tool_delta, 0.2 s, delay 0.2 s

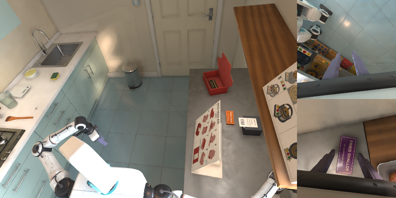R 492 1262 283, 18 98 -10, -50 0 -86, 78. L -478 1052 623, 16 98 8, -61 3 79, 40. Base. Camera 1279, -12 73 67, 99 17 0

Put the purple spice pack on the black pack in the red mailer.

R500500500500500500472 L500500500 B500500500
